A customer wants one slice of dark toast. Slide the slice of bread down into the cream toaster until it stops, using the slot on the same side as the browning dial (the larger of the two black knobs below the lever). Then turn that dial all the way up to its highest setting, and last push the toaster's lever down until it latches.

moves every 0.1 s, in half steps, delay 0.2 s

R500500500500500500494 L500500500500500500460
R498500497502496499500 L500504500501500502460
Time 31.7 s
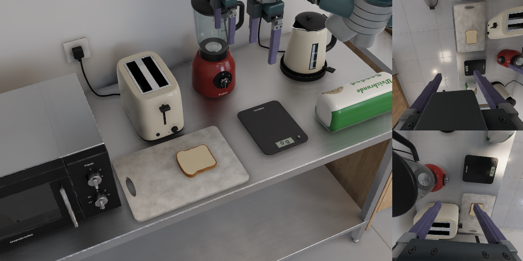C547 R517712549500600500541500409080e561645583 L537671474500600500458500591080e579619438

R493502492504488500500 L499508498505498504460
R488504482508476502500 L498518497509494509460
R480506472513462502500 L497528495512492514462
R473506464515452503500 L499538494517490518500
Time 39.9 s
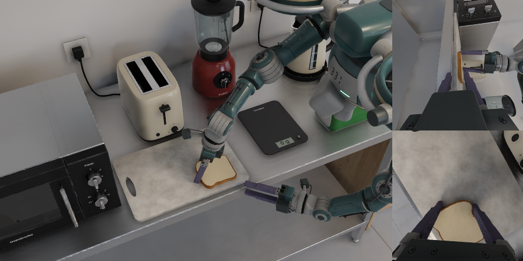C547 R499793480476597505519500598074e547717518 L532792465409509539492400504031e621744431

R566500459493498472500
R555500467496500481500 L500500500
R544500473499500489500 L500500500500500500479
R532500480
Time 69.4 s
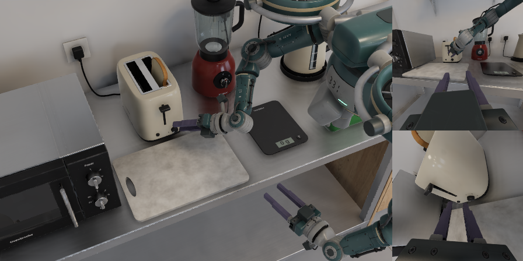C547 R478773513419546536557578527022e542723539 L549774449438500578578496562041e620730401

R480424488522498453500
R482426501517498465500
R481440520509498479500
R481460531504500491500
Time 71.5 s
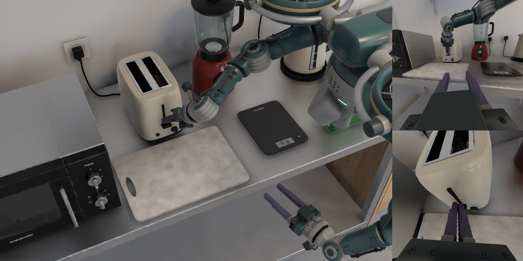C547 R469771517443568547582541540003e540715527 L549774449438500578578496562041e620730401

R519460464500500500540
R523450451500500500540
R526444444500500500540
R529442441500500500540e502466467
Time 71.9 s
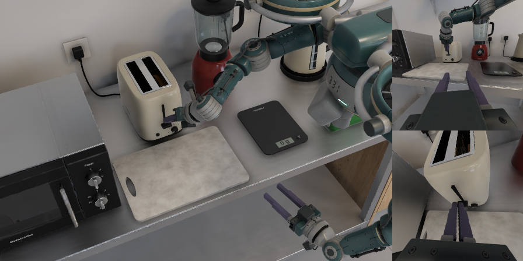C547 R472766512443568547582541541008e540712526 L549775449438500578578496562041e620730401

R528444443500500500540
R521456456500500500540
R514472472500502500536
R507486487
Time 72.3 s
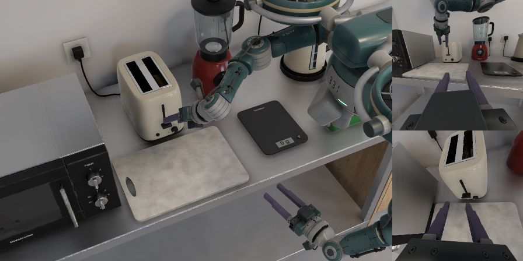C547 R477755500443568546582541541044e540706520 L549775449438500578578496562041e620730401

hold
hold
hold
hold
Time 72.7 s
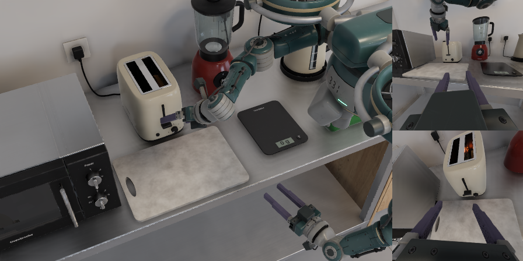C547 R479751496443568547582541540080e541704516 L549774449438500578578496562041e620730401

hold
hold
hold
hold
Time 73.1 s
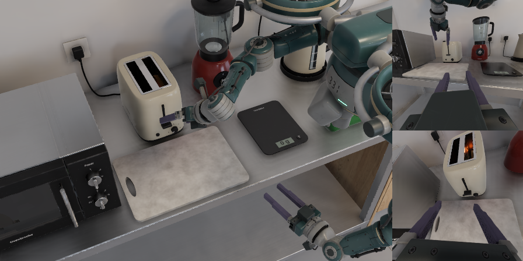C547 R479751496443568547582541540080e541704516 L549775449438500578578496562041e620730401

hold
hold
hold
hold
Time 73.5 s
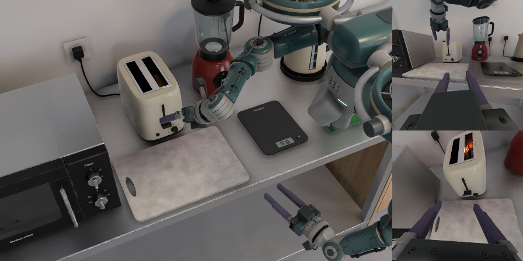C547 R479751496443568547582541540080e541704516 L549775449438500578578496562041e620730401

hold
hold
hold
hold
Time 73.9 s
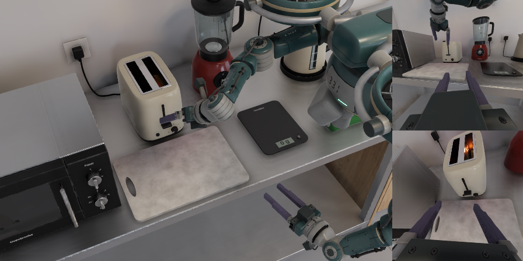C547 R479751497443568547582541540080e541704516 L549775449438500578578496562041e620730401

hold
hold
hold
hold
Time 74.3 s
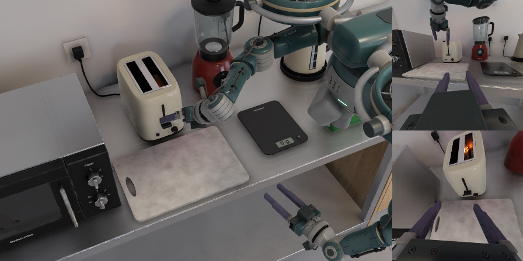C547 R479751497443568547582541540080e541704516 L549775449438500578578496562041e620730401

done
